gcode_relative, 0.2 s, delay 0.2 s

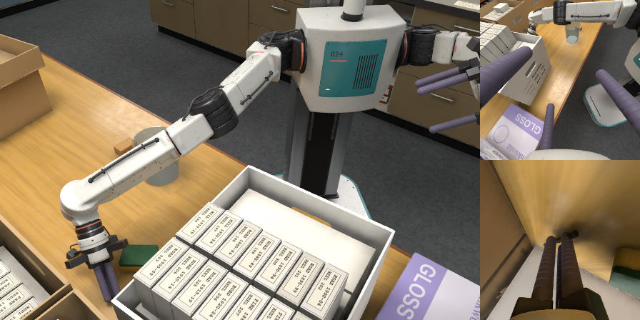R 694 -719 16, 59 25 -76, -71 -29 -64, 12. L 534 21 428, -21 -85 -48, -98 19 9, 116. Camera 1258 -449 919, -75 6 -66, 9 100 0

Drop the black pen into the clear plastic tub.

T1 G91 G1 X-18.4 Y3.2 Z24.2 A-5.0 B0.0 C1.5 S0.0
T2 G91 G1 X-0.3 Y0.4 Z0.1
